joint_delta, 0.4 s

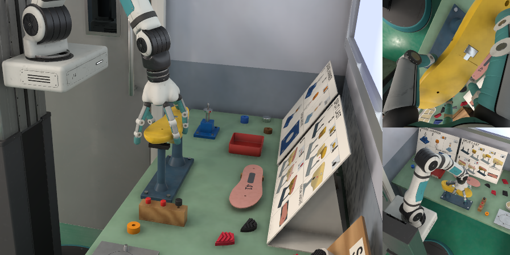R joints 21 21 125 16 31 -13, 481 -125 1026, 11 11 -99, 93 -37 7, 97, tips 0 -42 147, 112 -36 129, 30 40 156, -38 68 147, -90 -28 144. Torso joints 805. Base. Camera 826 -1287 1521, -21 90 -37, 97 24 3

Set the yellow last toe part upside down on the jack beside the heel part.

R500500499497501503522t500474501i499500501m508510500r490499500l491496495 B500500500
